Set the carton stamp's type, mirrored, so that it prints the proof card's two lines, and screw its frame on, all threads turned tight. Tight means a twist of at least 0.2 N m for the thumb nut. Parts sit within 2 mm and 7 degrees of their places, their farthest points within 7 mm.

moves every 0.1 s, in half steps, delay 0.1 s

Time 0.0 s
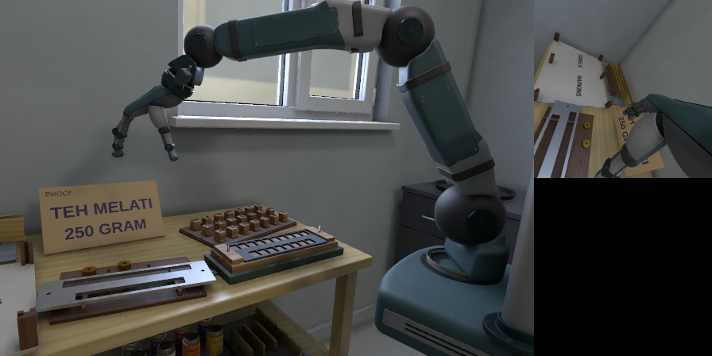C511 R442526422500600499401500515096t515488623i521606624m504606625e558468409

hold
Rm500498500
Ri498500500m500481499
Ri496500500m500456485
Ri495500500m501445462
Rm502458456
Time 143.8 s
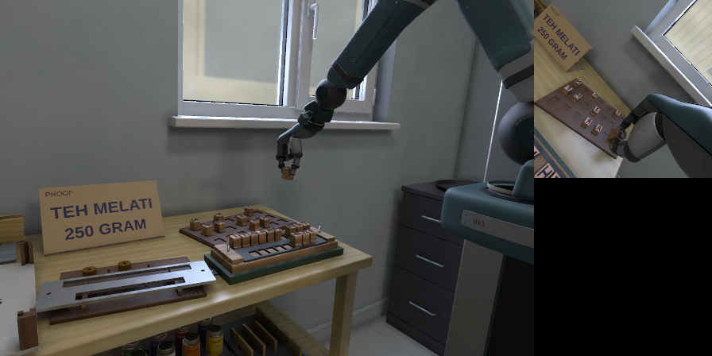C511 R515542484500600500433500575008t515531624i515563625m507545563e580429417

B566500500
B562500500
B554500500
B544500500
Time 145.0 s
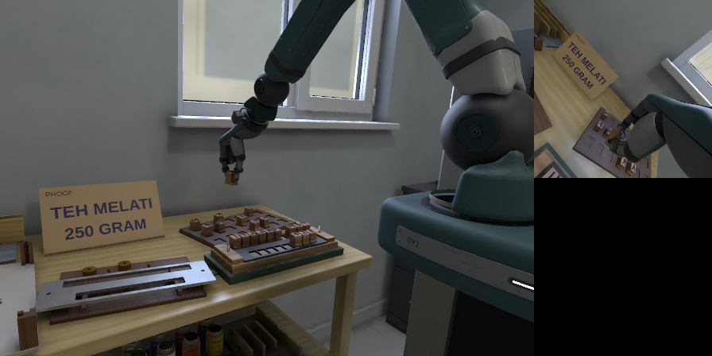C511 R481542461500600500433500575008t515531624i515563625m507545563e546429394

hold
R521514489500502500500
R543532478500504500500
R562544468500506500500
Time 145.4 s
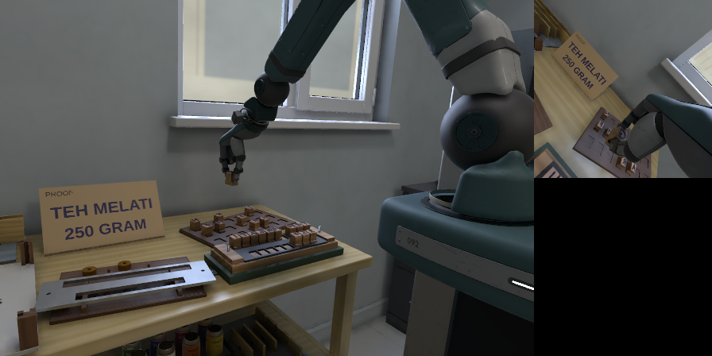C511 R483543460500600500434500575008t515531624i515563625m507545563e547429393

R568548465500506500500
R572552465500508500500
R574554464500508500500
R574554464500508500500
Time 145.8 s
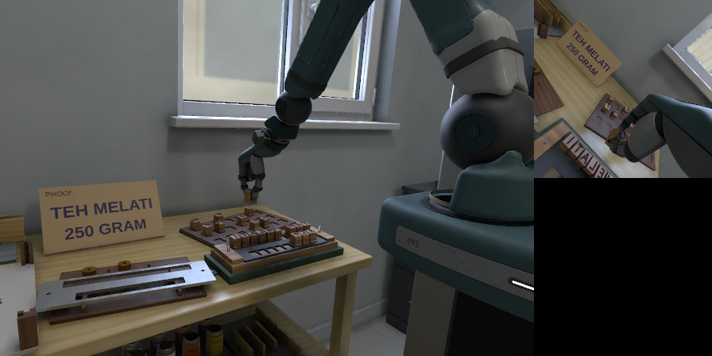C511 R498554452500600500438500578008t515531624i515563625m507545563e549428394

R572552465500508500500
R563544470499508498500
R551536476499508498500
R529520487
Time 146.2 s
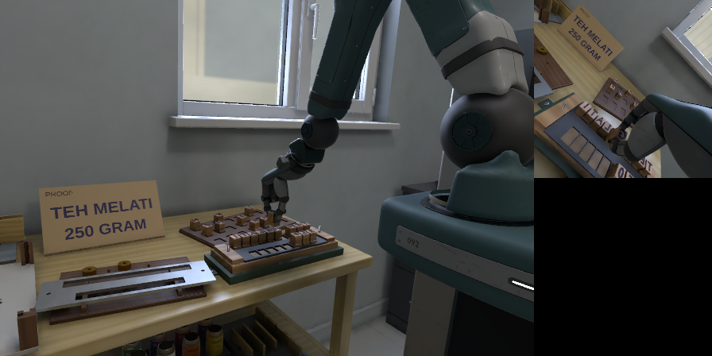C511 R510563446500600500442500581008t515531624i515563625m507545563e550429396

R512508496
hold
hold
R502518499500502500500
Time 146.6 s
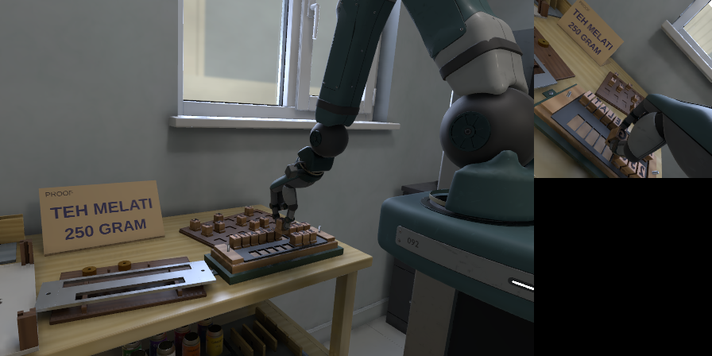C511 R513566444500600500444500583008t515531624i515563625m507545563e550430398

R502538499498504501500
R502546499498502501500
R500538500
R500526500
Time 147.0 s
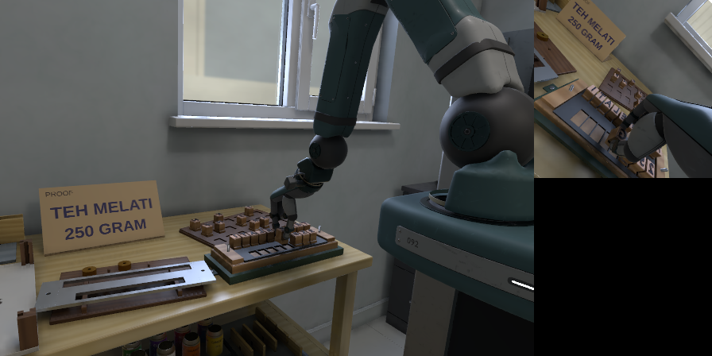C511 R514573444500600499445501583008t515531624i515563625m507545563e546434403

R500518500
R500512500
R500508500
R500506500
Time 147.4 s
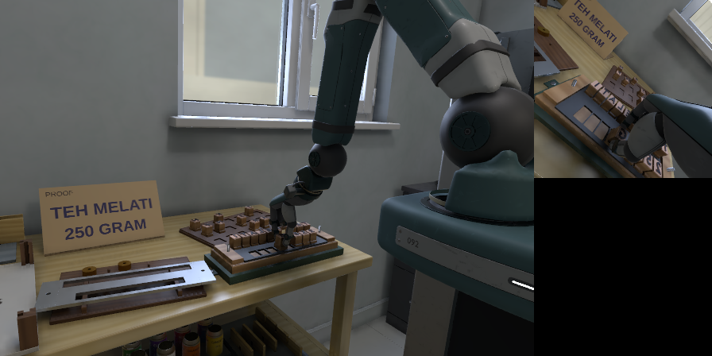C511 R514576444500600499445500583008t515531624i515563625m507545563e544437406

hold
hold
Rt501506499i501494499
Rt500502500i500498500
Rt500499500i500501500
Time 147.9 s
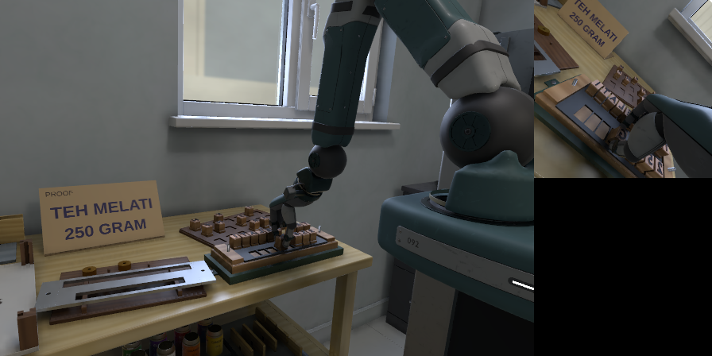C511 R514576444499600499445500583008t515530624i515563625m507545563e543438407

Rt500497500i500503500
Rt500496500i500504500
hold
Rt500497500m500499504
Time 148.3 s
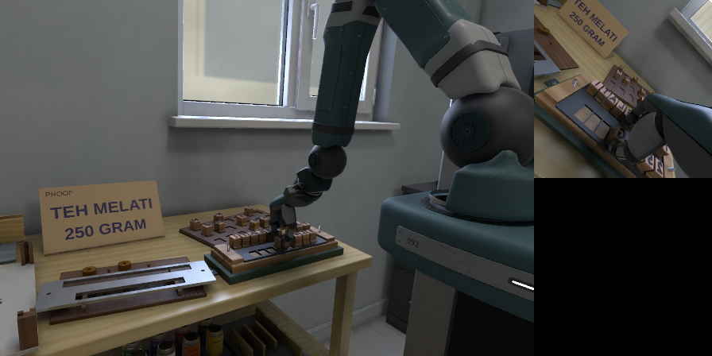C511 R514576444500600499445500583014t515527624i515567625m507545563e543438407

Ri500502500m500499506
R500496500t500498500i500502500m500500506
R500468500m500500506
R498438505m499500505
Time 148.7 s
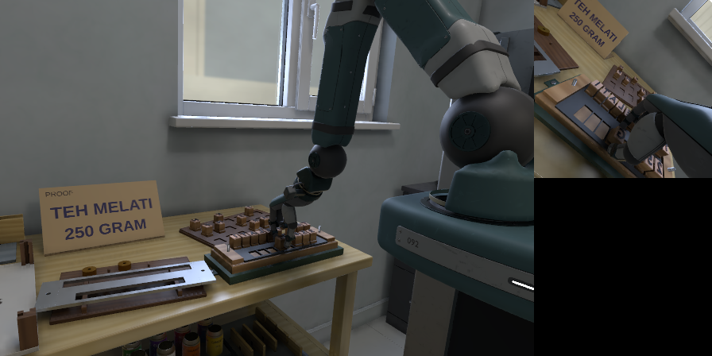C511 R514576444500600499445500583017t515525624i515569625m507544569e544437407

R491414522500502500500m500499504
R482412543m500500502
R468438573502502499500
R460474593503500496500m500501501
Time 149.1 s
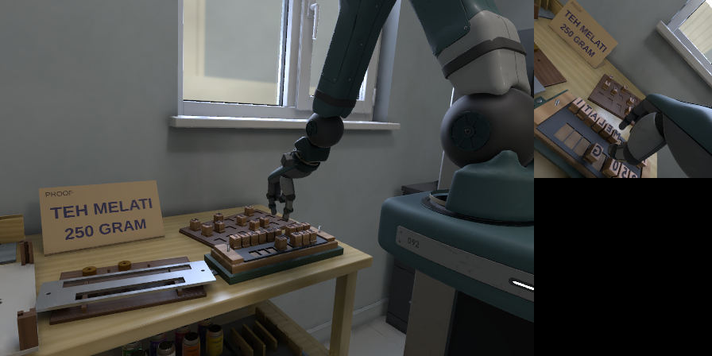C511 R510558452499600500446500584017t515524624i515570625m507543573e552428396

R455510604505492493500
R453528605510484488500
R453538601515476486500
R455542597517472485500
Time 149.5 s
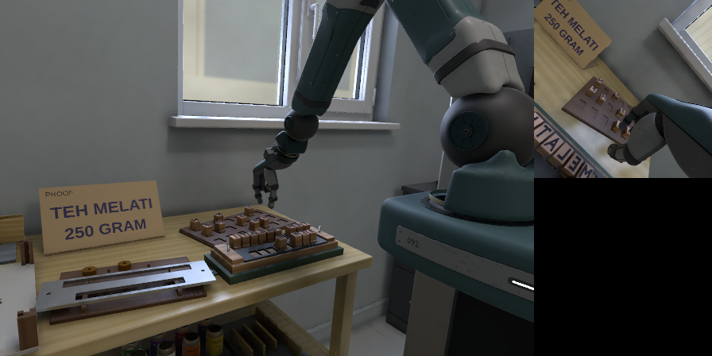C511 R501562474507600505438500578018t515524624i515570625m507544574e545437408

R459542586515474486500
R467536571513478486500
R481522541509486491500
R493508517
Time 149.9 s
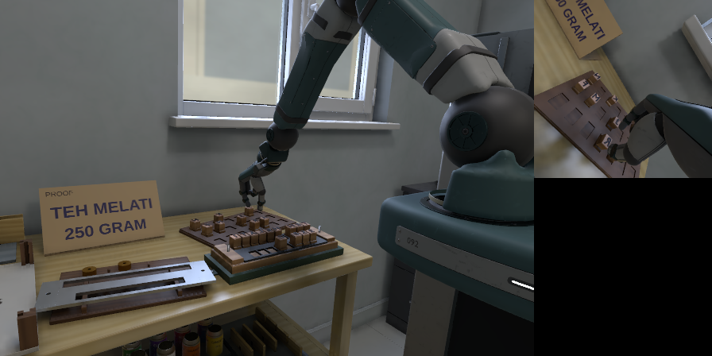C511 R495569488514598514427501568018t515524624i515570625m507544574e540446416

hold
hold
R503528501502498499500
R505552506504498498500
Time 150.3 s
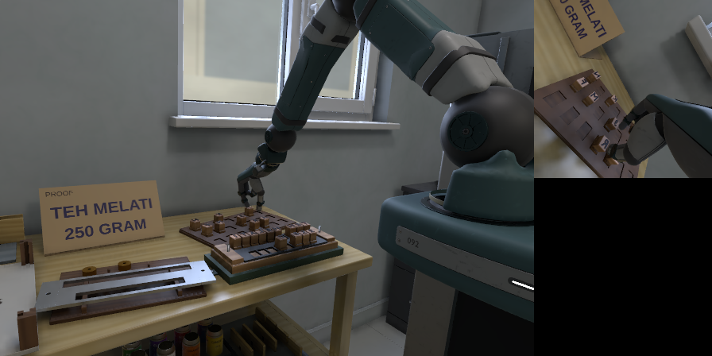C511 R495569489515598516426500567018t515524624i515570625m507544574e540448417

R507562510
R507552510
R506536504500502500500t500504499i500496499m500500499
R504520503t501504500i500496500m499500500
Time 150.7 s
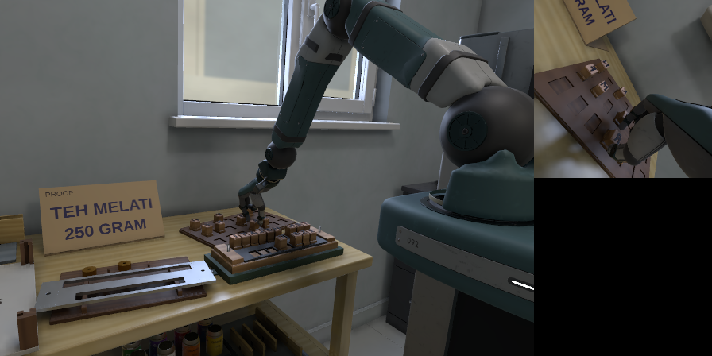C511 R496581491515597517426500567018t515524624i515570625m507544574e537455423

R503510501
Rt500502501i500498501m500500501
R500502500t500503500i500496500
Rt500503500i500495500
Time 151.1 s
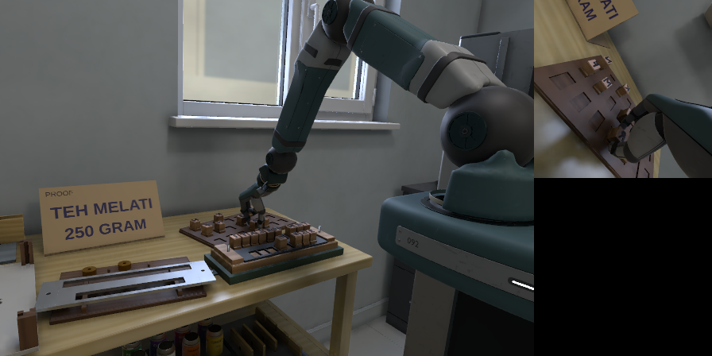C511 R496583491515597517426500567012t515528624i515566626m506544574e537457424

Rt500501500i500499500
Rt500504499i500496499m500500499
R500498500t500508498i501492498m500500497
R500492500t501510497i502490497
R500482500m500500497
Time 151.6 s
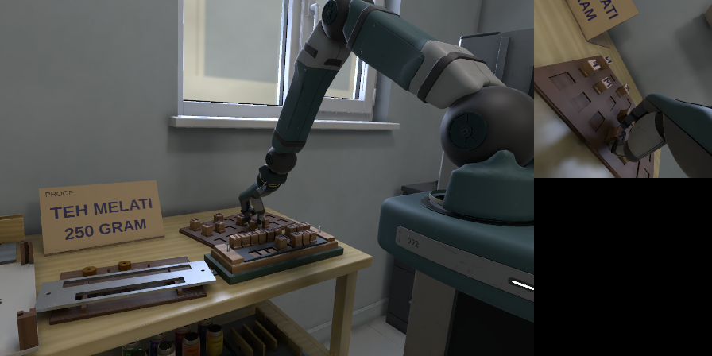C511 R496583491515597517426500567009t515530624i515563625m506544573e537457424

R502454499t501510497i501490497m500500497
R504430495t501510498m500500497
R527422482500502500500m500500497
R551434463498506501500
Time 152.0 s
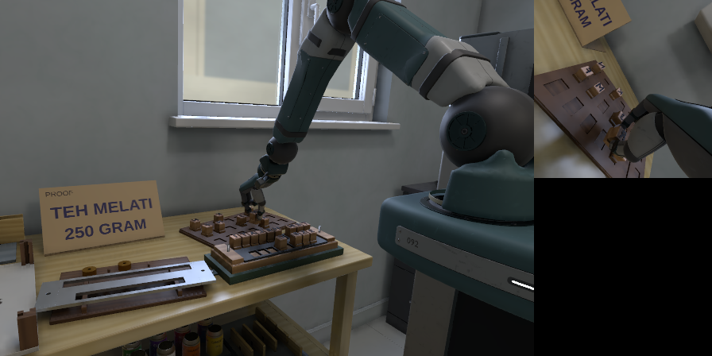C511 R497572490515597517426500567008t515530624i515562625m507544569e541448418

R574460447499510503500m500500497
R585486438499512503500
R594500434498514501500m500500497
R594500434498514501500
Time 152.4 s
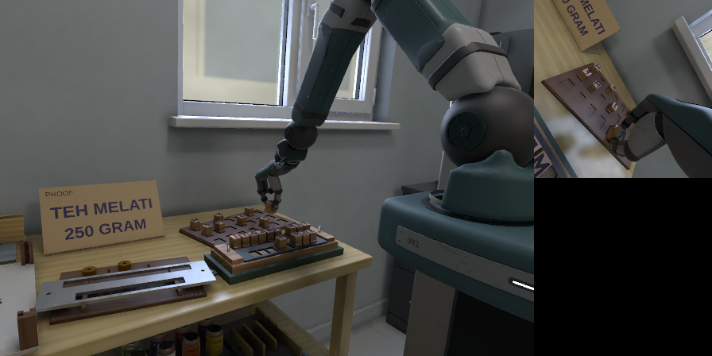C511 R510565481515598516430499572008t515530624i515562625m507544566e547440412

R594500434498516501500m500500497
R592500435498518501500
R584502444498516501500
R570502453498514501500
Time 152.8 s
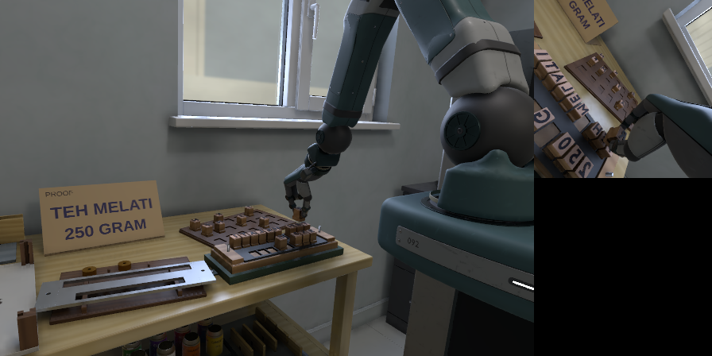C511 R528565467515598514438498579008t515530624i515562625m507544563e555433406

R543500474
R518500491
hold
hold
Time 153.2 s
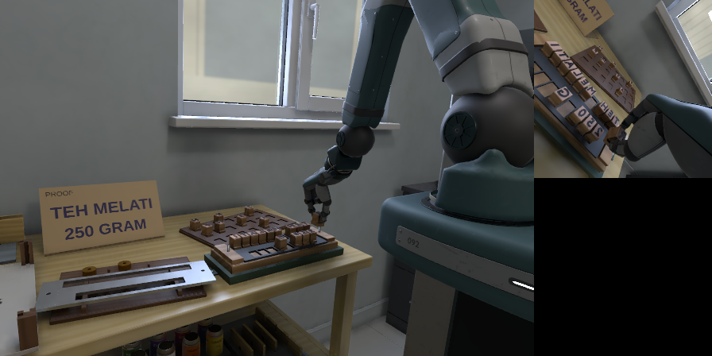C511 R537565460515598512444498583008t515530624i515562625m507544563e559431404

B501500500
B509500500
B523500500
R497498499500500500500 B540500500
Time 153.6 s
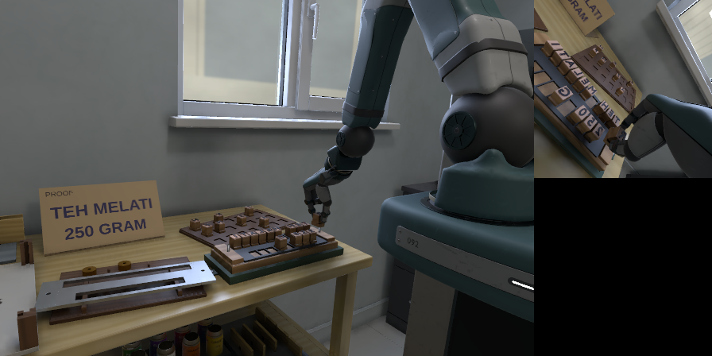C511 R537566460515598512444499583008t515530624i515562625m507544563e558431403

B552500500
B558500500
B555500500
B547500500
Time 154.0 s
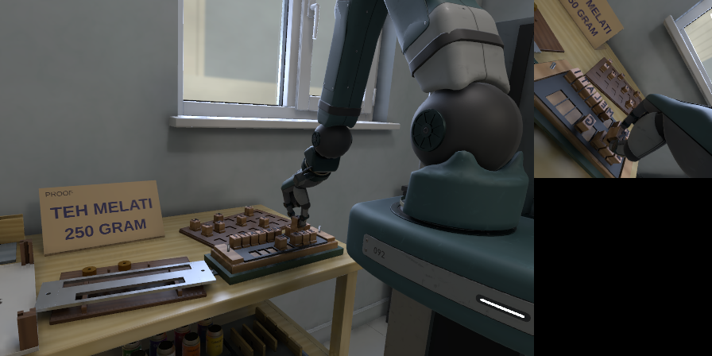C511 R521565449516598512444499583008t515530624i515562625m507544563e542431392

B534500500
B518500500
hold
hold
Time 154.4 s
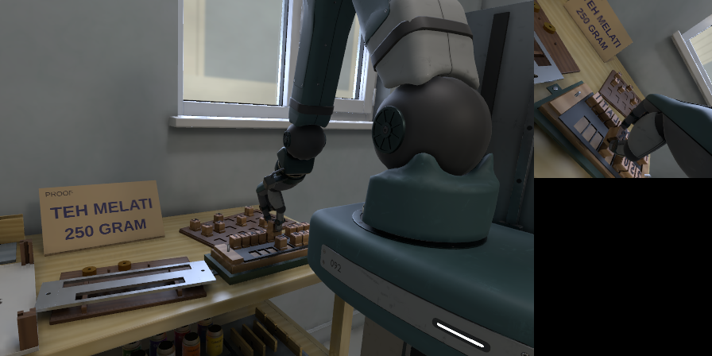C511 R508565440516598512444499583008t515530624i515562625m507544563e530431384

hold
hold
hold
hold
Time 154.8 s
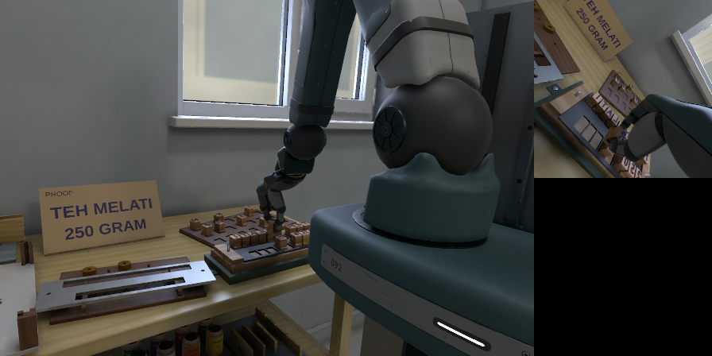C511 R509565441516598512444499583008t515530624i515562625m507544563e530431384

hold
hold
R500518500
R500536500501502502500
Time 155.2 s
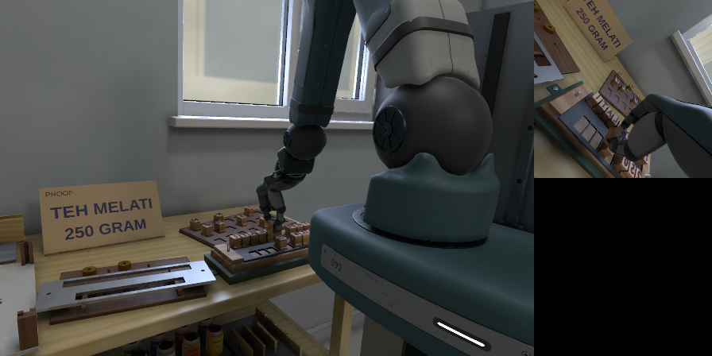C511 R509566441516598512444499583008t515530624i515562625m507544563e530431385

R500544500
R500538500
R500528500
R500520500
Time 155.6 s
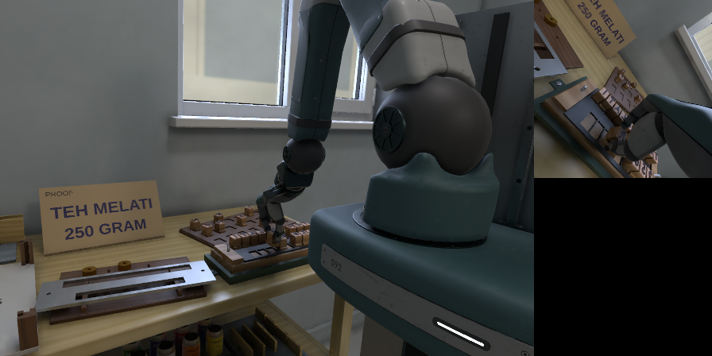C511 R509573441515598512444498583008t515530624i515562625m507544563e527436391

R500512500
R500508500
hold
hold
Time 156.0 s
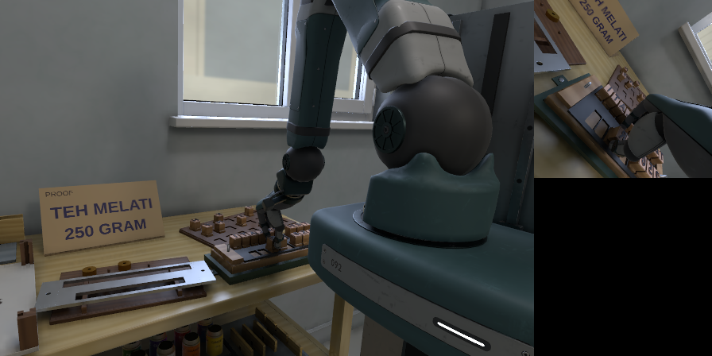C511 R509576441515598512444498583008t515530624i515562625m507544563e526438394

hold
Rt500505499i501495499
Rt500501500i500499500
Rt500498500i500502500
Rt500496500i500504500
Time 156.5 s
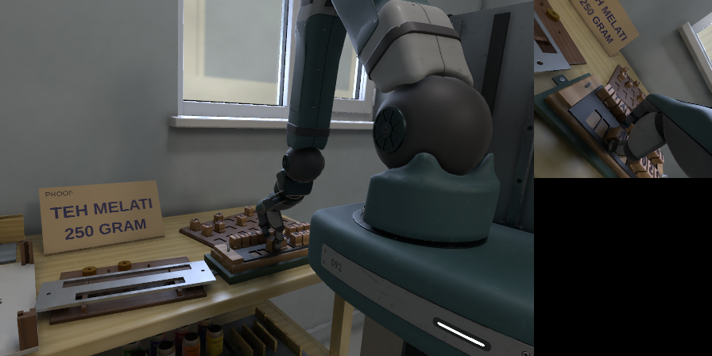C511 R509576441515598512444498583009t515529624i515563626m507544563e526438394

Rt500494500i500506500m500500502
Rm500499506
hold
Rt500499500m500500506
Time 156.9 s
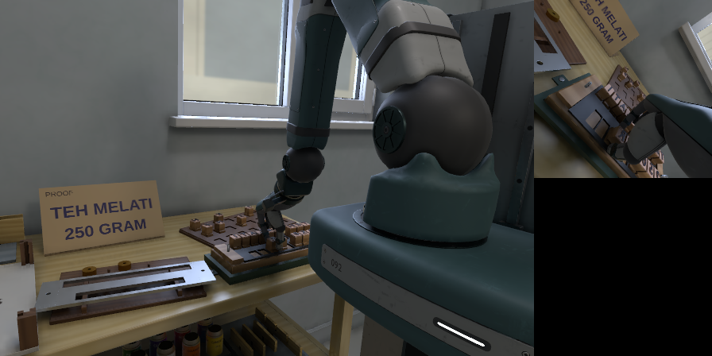C511 R509576441515598512444498583018t515524624i515570626m507543568e526438394

R497484499m499500506
R495454498500498500500m500500502
R474434502500494500500m500500502
R440434506500486500500m500500502
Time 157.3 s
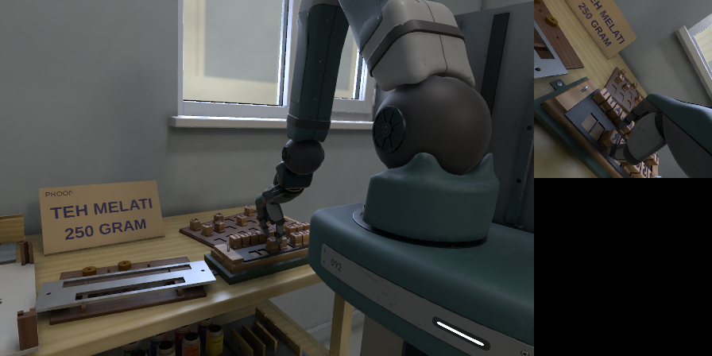C511 R507569441515598513443498582018t515523624i515570626m507543572e528433387

R410444513500480500500
R393454514500476500500
R387466513500476500500m500501501
R383476513500478500500
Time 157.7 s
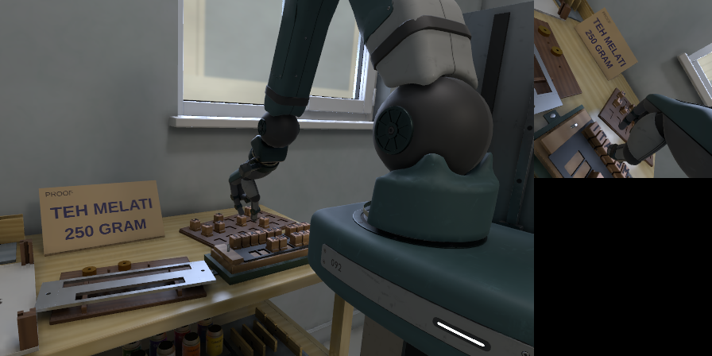C511 R490560444513598514432498574018t515523624i515570626m506543574e525430381

R380488512498480501500
R380496512499482503500
R380506512497486504500
R382516511496490505500
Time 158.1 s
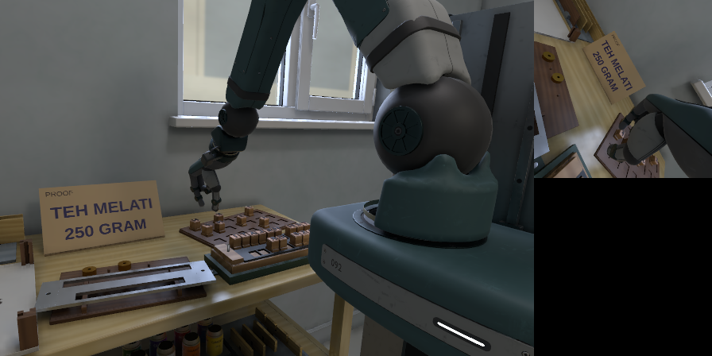C511 R466557447511598515423499564018t515523624i515570626m506544574e517433382

R385528512492498506500
R388538515489506510500
R399544514488510511500
R413544511487510509500
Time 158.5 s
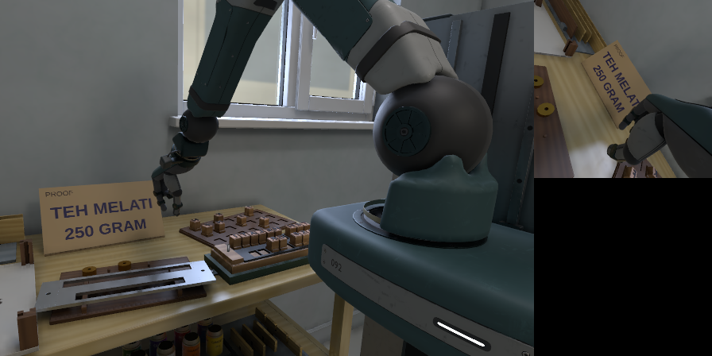C511 R443563450506599509423499563018t515523624i515570626m506544574e505442387

R437532505490510507500
R470516502
hold
hold
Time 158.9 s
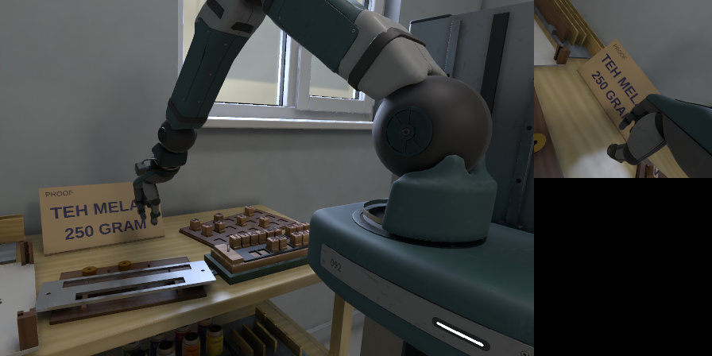C511 R433569451503600502426500567018t515523624i515570626m506544574e498451391

hold
B497500500
B490500500
B479500500
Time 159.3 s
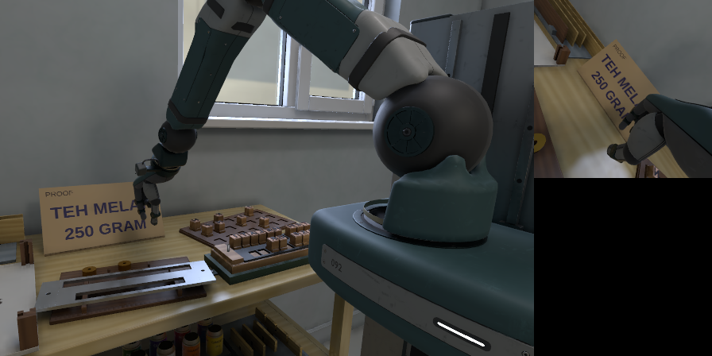C511 R433569451503600503426500567018t515523624i515570626m506544574e498451391

B467500500
B456500500
B447500500
B440500500
